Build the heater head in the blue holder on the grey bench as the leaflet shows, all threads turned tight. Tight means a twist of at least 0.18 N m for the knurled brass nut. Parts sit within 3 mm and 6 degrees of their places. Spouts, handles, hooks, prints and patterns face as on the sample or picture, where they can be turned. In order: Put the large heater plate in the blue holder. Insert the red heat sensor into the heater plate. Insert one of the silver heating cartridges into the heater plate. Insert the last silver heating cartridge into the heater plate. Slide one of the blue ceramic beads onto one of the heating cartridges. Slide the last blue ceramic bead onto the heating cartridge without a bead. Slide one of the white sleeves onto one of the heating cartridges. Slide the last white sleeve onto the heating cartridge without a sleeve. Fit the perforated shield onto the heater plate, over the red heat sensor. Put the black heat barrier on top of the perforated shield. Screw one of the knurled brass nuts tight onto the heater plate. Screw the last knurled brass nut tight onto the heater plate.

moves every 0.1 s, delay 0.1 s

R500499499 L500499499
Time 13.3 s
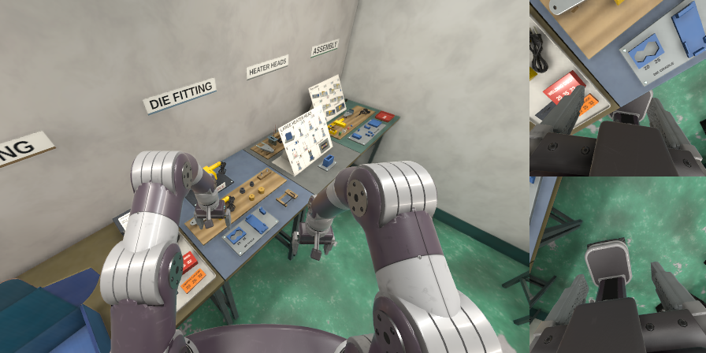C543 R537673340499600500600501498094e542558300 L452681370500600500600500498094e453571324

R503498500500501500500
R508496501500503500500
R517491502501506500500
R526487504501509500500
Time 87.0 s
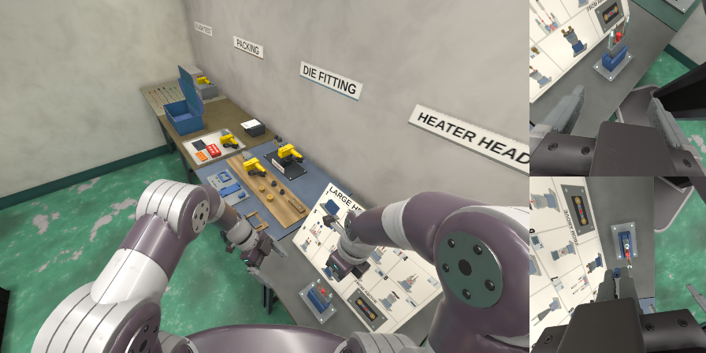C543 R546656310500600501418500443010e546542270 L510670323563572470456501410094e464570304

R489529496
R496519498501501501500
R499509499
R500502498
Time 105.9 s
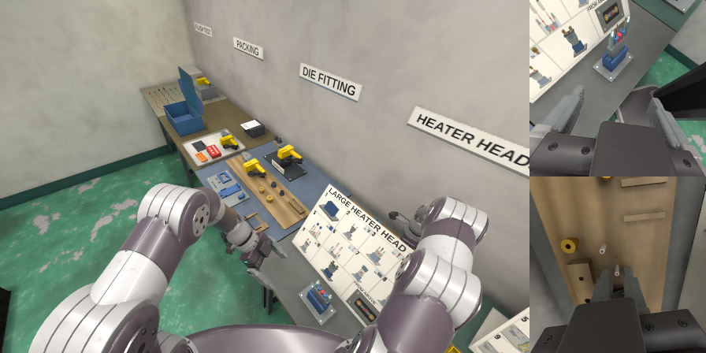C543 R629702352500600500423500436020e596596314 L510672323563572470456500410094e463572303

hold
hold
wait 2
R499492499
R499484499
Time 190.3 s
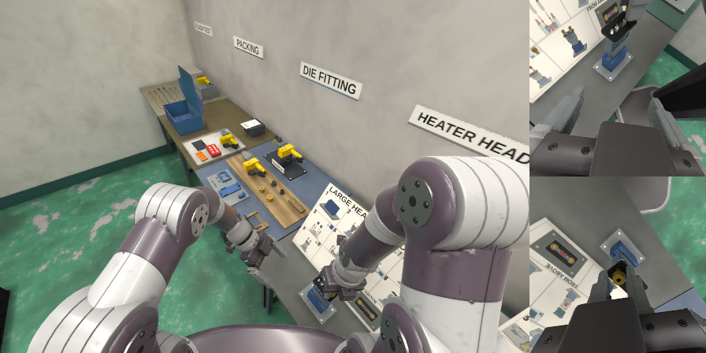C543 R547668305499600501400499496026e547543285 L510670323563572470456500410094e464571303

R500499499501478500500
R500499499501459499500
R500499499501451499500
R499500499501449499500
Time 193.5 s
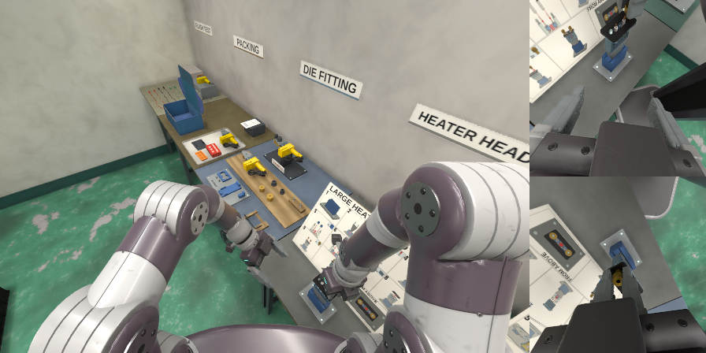C543 R547667305499600502402499480016e547543282 L510669323563572470456500410094e464570303

R500500500500500500510
R500500500500500500508
R500499499
R501493499
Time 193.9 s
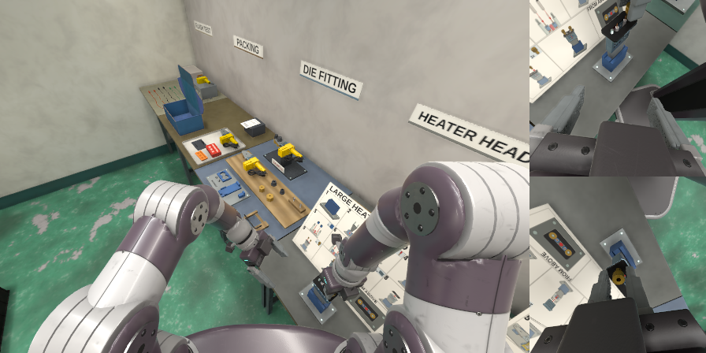C543 R547667305499600502402499480024e547543282 L510669323563572470456500410094e464570303

R503486500500498500500e501494480
R511477504500493499500
R521471507500488499503
R530469512499484499500
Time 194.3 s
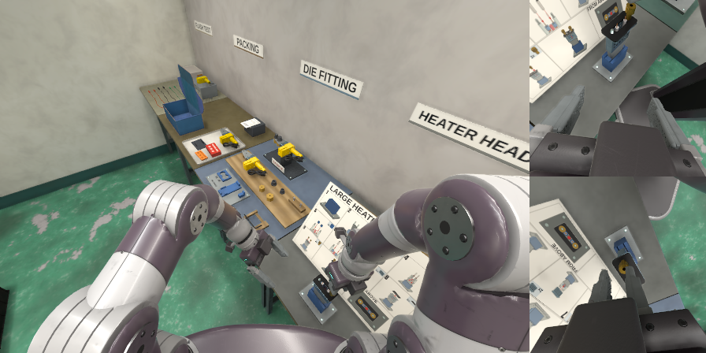C543 R552657307499600502405499470026e548539271 L510668323563572470456500410094e464570303

R536470515499482499500
R540472517500482498500
R541473518500482497504
R541474518501482497500
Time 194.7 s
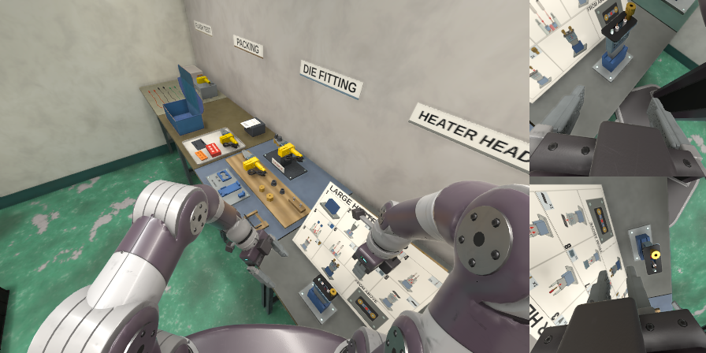C543 R569644314500600502416501445031e550538268 L510668323563572470456500410094e464570303

R540475518502482496500
R540475517503482494500
R540476518504483494503
R541479518504483494500
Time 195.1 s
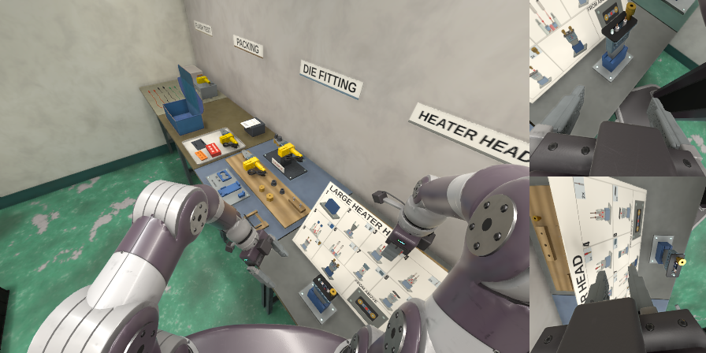C543 R586634322504600507434508425034e553538269 L510668323563572470456500410094e464570303

R542482519503483493500
R544488520502482493500
R545495520500482494503
R545505520499482495500
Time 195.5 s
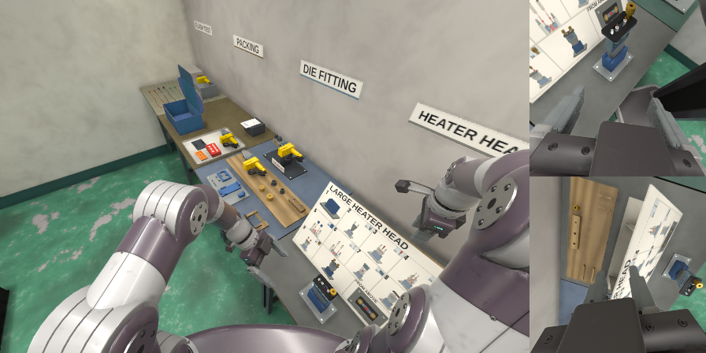C543 R605629331510599512457515411037e561540276 L510668323563572470456501410094e464570303

R544515519498482496500
R539525516497482497500
R533533514496482498504
R527538512496482499500
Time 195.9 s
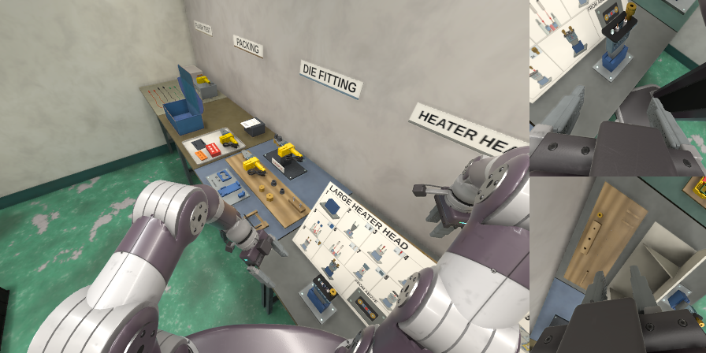C543 R623639338510599510484511402041e575548288 L510668323563572470456500410094e463570303

R523540510496482500500
R521542508496483500500
R520544507496482500500
R519544508496482501500
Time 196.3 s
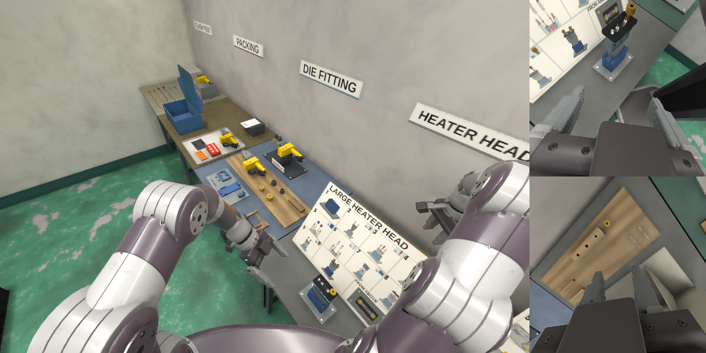C543 R633658342506600505511504401041e587562299 L510668323563572470456500410094e463570302

R519545508497482501500
R520545508498482500500
R520545509499482500500
R518542508499483499500
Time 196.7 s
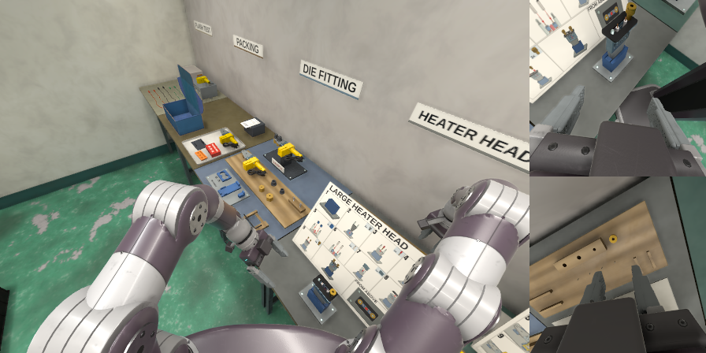C543 R642678346503600502537501407041e598580306 L510668323563572470456500410094e463570302

R516538507500485499500
R512527505501489499500
R507516503501493499500
R502507501
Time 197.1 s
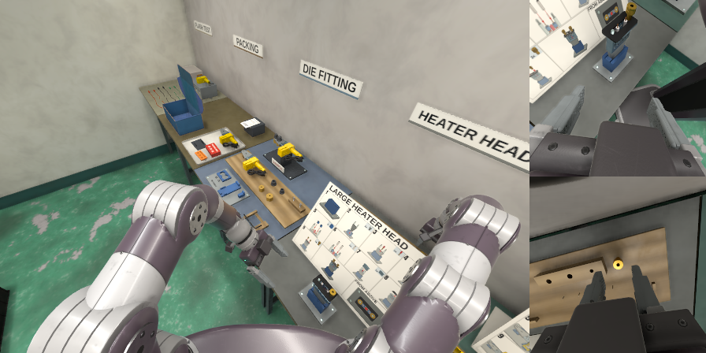C543 R647690349503600503553500415041e602593309 L510668323563572470456500410094e463570302

R500501499500499499500
hold
hold
R499504500500500500489
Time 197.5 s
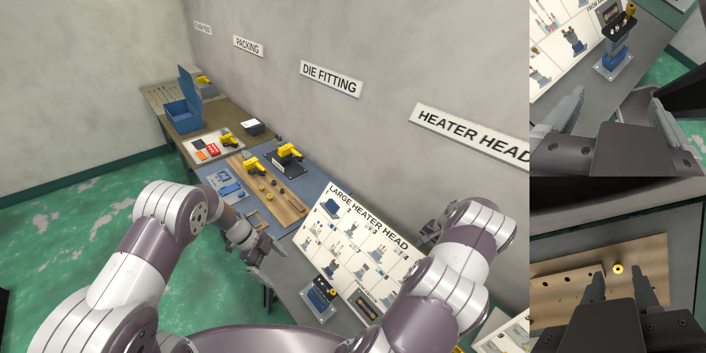C543 R648691349504600502553500415041e603593309 L510668323563572470456500410094e463570302

R499508500501500500483
R499510499501500499500
R499511499
R498510499
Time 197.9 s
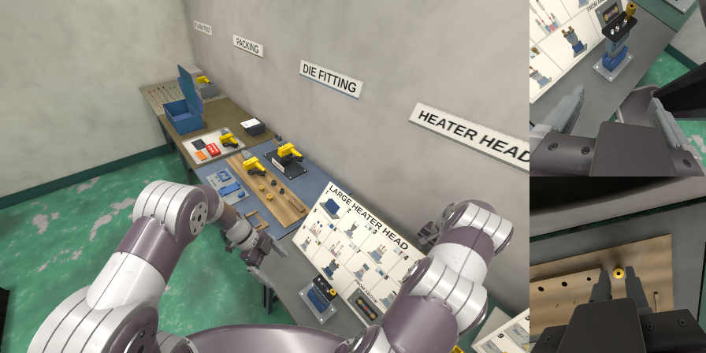C543 R648696349505600503553500415024e603597310 L510668323563572470456500410094e463570302

R499508499
hold
R499500499
R499499499500500500476
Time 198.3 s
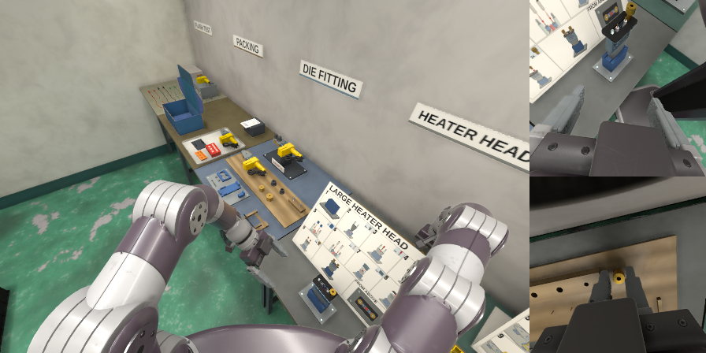C543 R648698349505600503553500415024e604598310 L510668323563572470456500410094e463570302

hold
hold
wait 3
R499492499
R499485499
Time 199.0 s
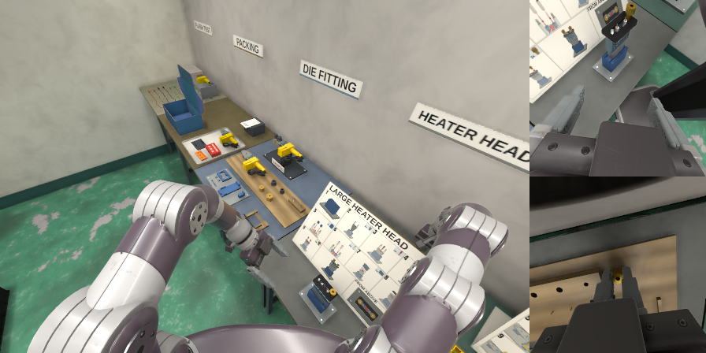C543 R647698349505600503553500415016e603598310 L510668323563572470456500410094e463570302

R498478499500498500500
R498474499500495500500
R497473499500489500500
R494474497500484500500
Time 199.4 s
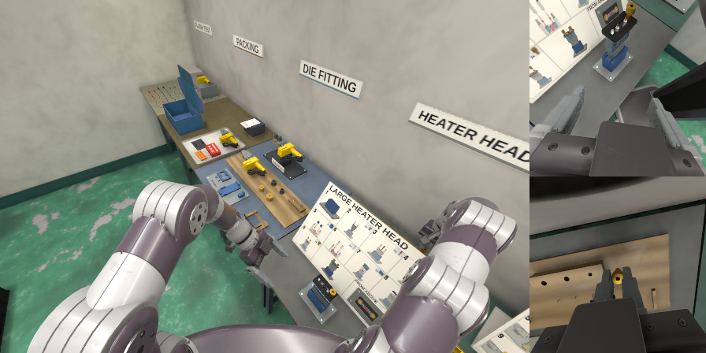C543 R647689349505600504558500419016e602590308 L510668323563572470456500410094e463570302

R491475497500483499500
R489475496500482499500
R487475495500481500500
R487476495500482500500
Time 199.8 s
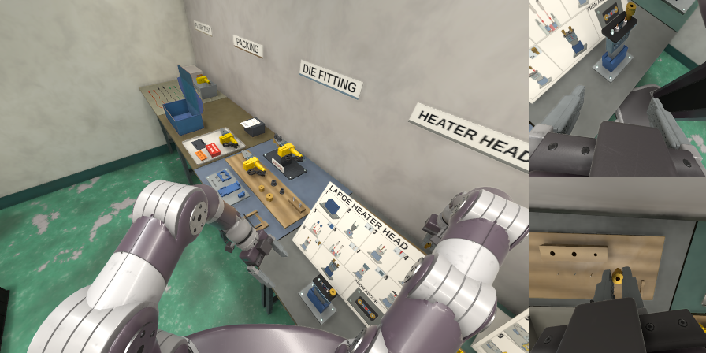C543 R644678348505600505578499438016e598579306 L510668323563572470456500410094e463570302

R487476496500482500500
R487476496500482499500
R487476495500481499500
R487476495500482499500
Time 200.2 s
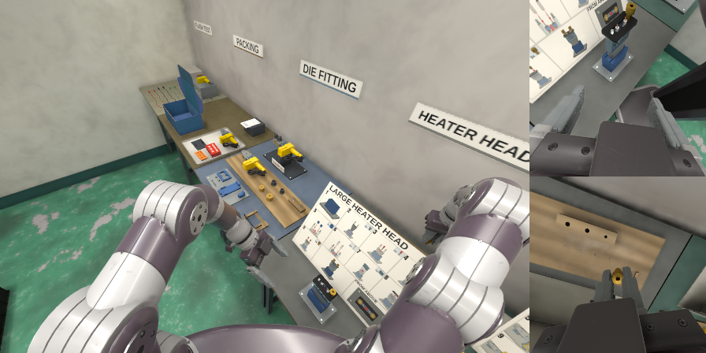C543 R638668346505600507593498462016e593570302 L510668323562572470456500410094e463570302

R488476496500482498500
R488476496500482498500
R487476496501482498500
R487476496501482498500
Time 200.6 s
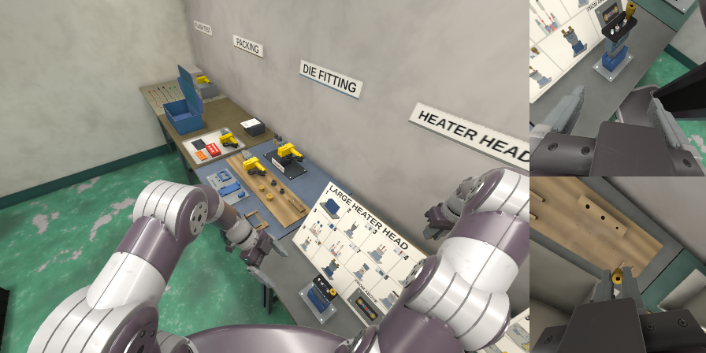C543 R633658345506599509599495490016e587561298 L510668323562572470456500410094e463570302

R488476495501482497500
R488476495501482497500
R487477496500482497500
R486478496500482497500
